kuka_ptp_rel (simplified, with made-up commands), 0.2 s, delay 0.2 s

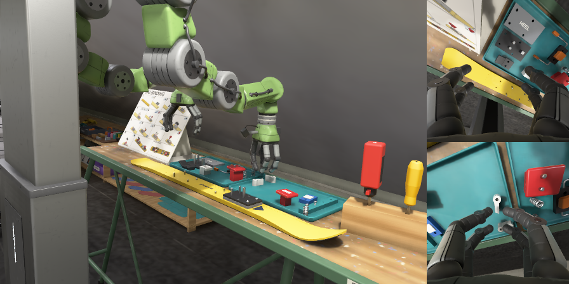R joints -15 11 46 37 142 115 83, 567 -71 920, 0 0 -100, 28 96 0, 17, tips 19 -16 147, 18 16 146, -18 17 147, -18 -17 146. L joints 8 -24 78 56 124 142 -124, 469 252 1010, 0 0 -100, 49 -87 0, 94, tips 18 55 147, 18 -55 147, -18 -55 147, -18 55 147. Torso joints 828. Base. Camera -359 -856 1249, 65 73 -20, 75 -66 4

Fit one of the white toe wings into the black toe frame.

R: PTP_REL {A1 0.08, A2 0.64, A3 -1.39, A4 -0.17, A5 0.70, A6 -1.32, A7 0.62}
L: PTP_REL {A1 0.00, A2 0.07, A3 -0.03, A4 -0.05, A5 0.01, A6 -0.01, A7 0.00}
L: GRIP(94.2)
